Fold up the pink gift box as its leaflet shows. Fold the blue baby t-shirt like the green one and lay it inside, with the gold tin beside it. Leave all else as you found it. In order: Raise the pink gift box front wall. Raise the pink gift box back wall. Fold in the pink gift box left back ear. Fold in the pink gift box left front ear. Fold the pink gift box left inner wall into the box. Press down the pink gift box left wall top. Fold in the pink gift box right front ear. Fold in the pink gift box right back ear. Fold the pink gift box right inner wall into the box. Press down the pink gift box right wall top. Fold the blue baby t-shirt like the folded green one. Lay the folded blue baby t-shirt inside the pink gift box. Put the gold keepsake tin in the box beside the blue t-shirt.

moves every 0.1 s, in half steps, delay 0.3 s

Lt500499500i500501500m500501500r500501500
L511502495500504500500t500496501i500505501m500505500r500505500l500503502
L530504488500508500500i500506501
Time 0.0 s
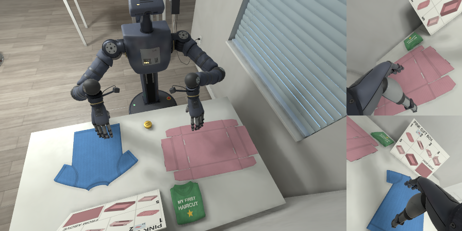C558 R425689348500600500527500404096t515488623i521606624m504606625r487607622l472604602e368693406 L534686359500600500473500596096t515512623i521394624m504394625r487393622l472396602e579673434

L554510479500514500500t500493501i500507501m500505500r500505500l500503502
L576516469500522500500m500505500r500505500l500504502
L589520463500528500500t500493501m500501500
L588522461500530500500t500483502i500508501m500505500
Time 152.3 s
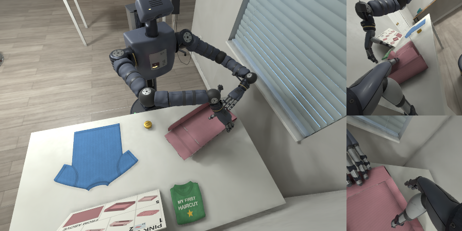C558 R577696361494600503590507456096t515488623i521606624m504606625r488607622l471605602e478654371 L603716410478595479570530565096t516531614i525362604m505354608r483362604l463378587e602693502

L498500496t500492505i499509508m499522513r503515511l504505506
L497496493504500498500t499485507i496529519m499543516r504526516l509514513
L494496492503502496500m499544514
L494496492503502496500m500537507r502515507
L493496490504502498500m500524501r501506502
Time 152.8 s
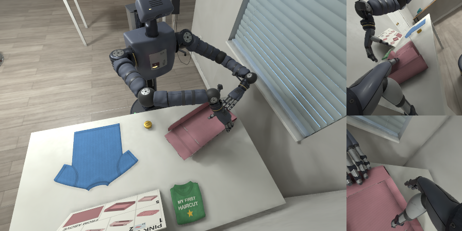C558 R576695361494600503590507457096t515488623i521606624m504606625r488607622l471605602e477654370 L603716409478595479570530565096t516529615i525364605m505357610r484364606l464379588e602693502

L494494492504504498500t502499500m500515501l500501501
L494494492t502500500
L494494492503502496500t500500499m500503500
L493494490t499500500m500499500
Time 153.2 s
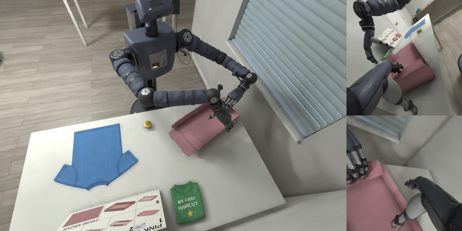C558 R576695361494600503590507457096t515488623i521606624m504606625r488607622l471605602e477654370 L601714407479596481571529564096t515516621i521391623m504401623r487389620l472392600e602693500

L493494490502504499500m500494500
L493492490502504499500m500492501
L493492490m500491500
L495496494m501490500
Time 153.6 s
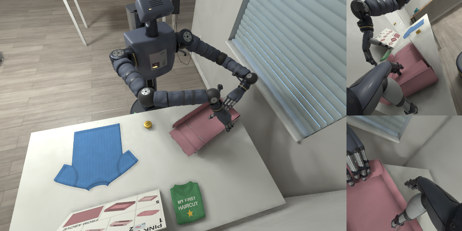C558 R577695361494600503590507457096t515488623i521606624m504606625r488607622l471605602e477654370 L600713405480596482573527563096t516515621i521391623m504408623r488390620l471392600e602692497

Lm501489500
Lm500491500
L500498500500502500500m500497500
hold
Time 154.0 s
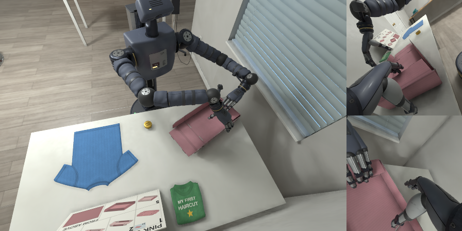C558 R577695361494600503590507457096t515488623i521606624m504606625r488607622l471605602e477654370 L598711404480597483574526562096t515515621i521391623m504397624r488390620l471393600e602692494

hold
hold
hold
L498500501
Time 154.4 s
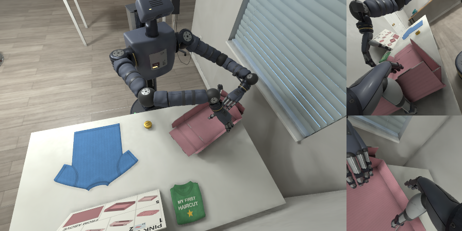C558 R577695361494600503590507457096t515488623i521606624m504606625r488607622l471605602e477654370 L598711404480597484575526561096t515515621i521391623m504390624r488390620l471393600e602692494

L497498504
L497498504
hold
hold
Rt504497499i501509496m500509499r499510496l499504497
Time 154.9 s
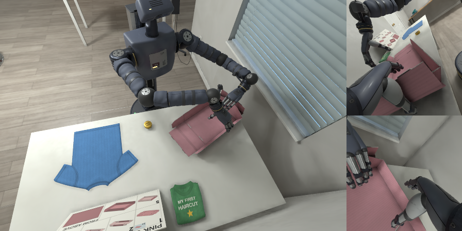C558 R577695361494600503590507457096t515488623i521606624m504606625r488607622l471605602e477654370 L598711404480597484575526561096t515515621i521391623m504390624r488390620l471393600e602692494

Rt505487495i502507497m500517495r498516493l496508494
Rt505482492i502507497m500517495r497516493l495507495
Rt503484492i502507497m500517493r498516491l495509493
Rm500516492r498513492l496508492
Ri501507496m500513493r499510493l497507493
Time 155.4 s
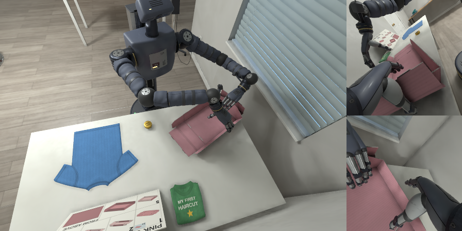C558 R577695361494600503590507457096t518484622i521610623m504614624r487616618l470608599e477654370 L598711404480597484575526561096t515515621i521391623m504390624r488390620l471393600e602692495

Ri501507496m500510494
Ri501507496m500506497l499502498
Rm500505497
Ri500506496m500504498
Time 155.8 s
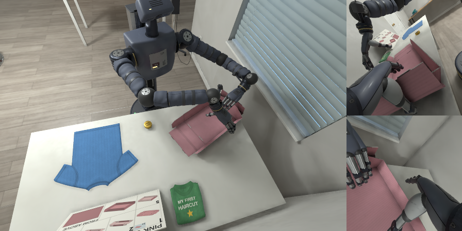C558 R577695361494600503590507457096t522469614i523616620m504637614r484634608l464619590e477654370 L598711404480597484575526561096t515515621i521391623m504390624r488390620l471393600e602692495

Ri500506495m500504497
Ri500506496m500504498
Ri501506496m501504498
Ri501506496m501503498
Ri501506495m500502498
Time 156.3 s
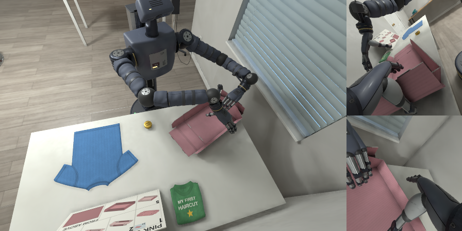C558 R577695361494600503590507457096t522469614i524623615m504644610r484635607l464620589e477654370 L598711404480597484575526561096t515515621i521391623m504390624r488390620l471393600e602692495

R498498501i500505495
Ri500505495m500501499
Ri500505496
hold
hold
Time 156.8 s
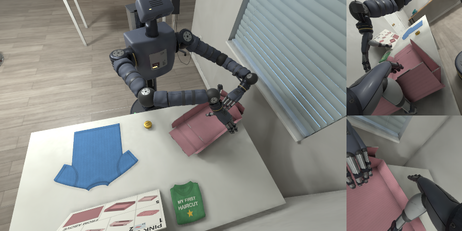C558 R576695361494600503590507457096t522469614i525631610m504649606r484635607l464620589e477654370 L598711404480597484575526561096t515515621i521391623m504390624r488390620l471393600e602692495

R492502511501504502500i500501499 L506494504t500492503i500508503m500509502r500509501l501509505
R481504525503506505500 L513488509498498501500t500489503i500512503m500513502r500513502l501511506
R467508542504510509500 L523476516497498504500t500489503i500511502m500512501r500510501
R459510554505514511500 L526468519495500504500i500510500m500512500r500512500
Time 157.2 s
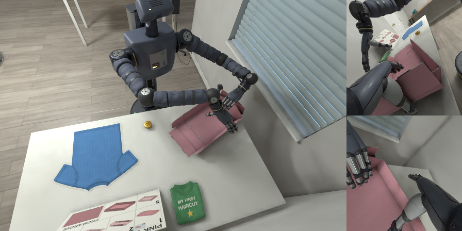C558 R576695361494600503590507457096t522469614i525635607m504649606r484635607l464620589e477654370 L598711404480597484575526561096t515515621i521391623m504390624r488390620l471393600e602692495

R456514558507514510500e487494491 L525456517493500508500i500511500m500511500r500512500l500502501
R457514555508514512500e486492493 L521448517492502511500t500496500i500512500m500512500r500512500l500506503
R460516552508516512500e495494498 L521446517492502511500t500490500i500512500m499512500r500513500l500507503e509482500
R466516551508516512500 L524450518492504511500i500509500m499505500r500505500l500508502e507482501
